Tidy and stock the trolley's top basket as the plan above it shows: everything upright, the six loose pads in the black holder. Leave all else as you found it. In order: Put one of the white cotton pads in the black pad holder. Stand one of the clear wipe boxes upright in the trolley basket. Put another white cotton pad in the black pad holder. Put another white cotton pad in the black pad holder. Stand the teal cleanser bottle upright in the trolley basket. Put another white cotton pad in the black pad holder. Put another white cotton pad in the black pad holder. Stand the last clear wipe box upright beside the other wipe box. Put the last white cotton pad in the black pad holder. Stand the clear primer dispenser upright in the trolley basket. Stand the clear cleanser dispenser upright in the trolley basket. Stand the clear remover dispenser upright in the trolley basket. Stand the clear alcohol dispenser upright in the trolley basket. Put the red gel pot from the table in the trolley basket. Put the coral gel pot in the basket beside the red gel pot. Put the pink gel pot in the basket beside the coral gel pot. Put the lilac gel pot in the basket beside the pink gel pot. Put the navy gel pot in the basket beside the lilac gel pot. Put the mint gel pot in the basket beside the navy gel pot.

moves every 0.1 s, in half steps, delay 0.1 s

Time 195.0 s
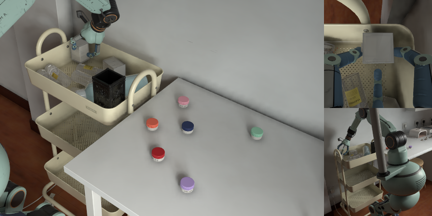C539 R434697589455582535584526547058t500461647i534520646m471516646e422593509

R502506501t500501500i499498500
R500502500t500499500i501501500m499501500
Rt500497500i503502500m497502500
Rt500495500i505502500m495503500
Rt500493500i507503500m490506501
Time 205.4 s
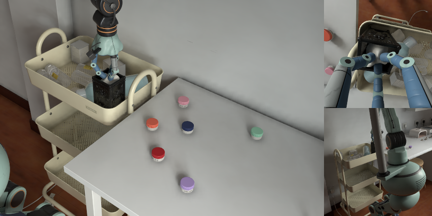C539 R469673506500600500442500582015t500484647i513507646m487508646e411554472

Rm499500500
Rt500501500
hold
hold
R499488502
R495474506502496501500t500495500i504502500m496503500
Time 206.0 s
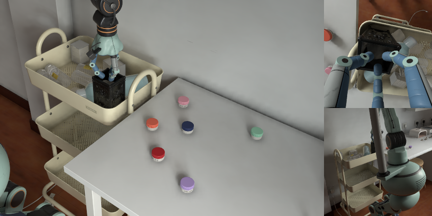C539 R469673506500600500442500582021t500482646i516509646m484509646e411554472

R475470523502486501500
R453476542500476500500
R431492560500466500500
R418512571500458500500
R415532574500454500500
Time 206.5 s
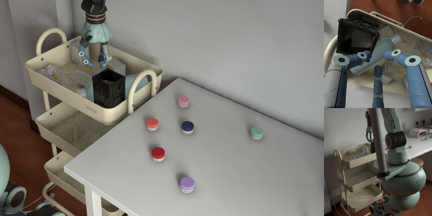C539 R457668517500600500427500568030t500477646i519511646m480512646e405552472

R419548570500456500500
R431568560502456501500
R440586551501454503500
R457598537501456503500
R472598524502460501500
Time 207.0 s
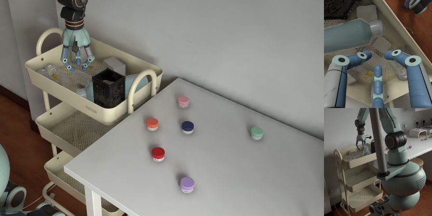C539 R438685533500600499405500531030t500477646i520511646m480512646e404557484

R485582513502468501500
R493558505502478501500
R497530501503488499500
hold
R500500500500500500500
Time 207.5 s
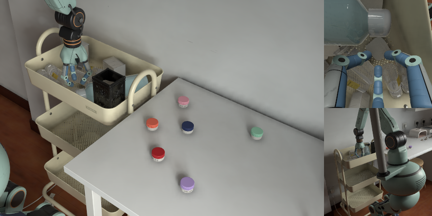C539 R435702536500600500400500509030t500477646i520511646m480512646e409567495

hold
hold
R500512500
R498524499
R497538501
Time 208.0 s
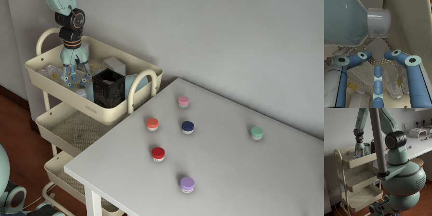C539 R435703536500600500400500510030t500477646i520511646m480512646e409567495

R497544501
R500536500
R500520500
R500508500
hold
